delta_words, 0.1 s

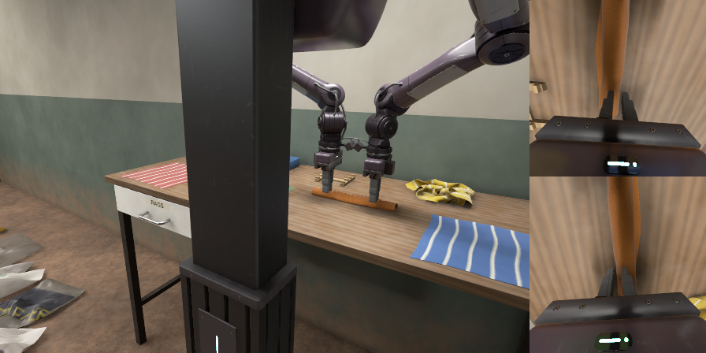R 323 316 860, 1 100 0, 56 0 83, 13. L 201 316 943, 0 100 1, -56 1 -83, 14. Base. Camera 1202, 0 28 96, 100 0 0

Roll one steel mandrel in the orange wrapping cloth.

R right 4 down 3 away 5 tipaway 0 open 1 L right 4 down 2 away 5 tipaway 0 open 1 B500500500
